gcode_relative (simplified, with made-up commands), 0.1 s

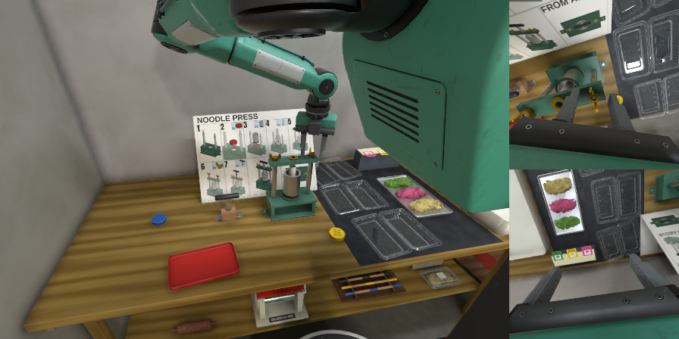R 583 -258 1126, 0 0 -100, 0 100 0, 110. L 471 36 982, 1 0 -100, -45 -89 0, 46. Base. Camera -182 326 1346, 84 -14 -52, -17 -99 -2

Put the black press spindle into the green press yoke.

T2 G91 G1 X-0.6 Y0.9 Z3.2
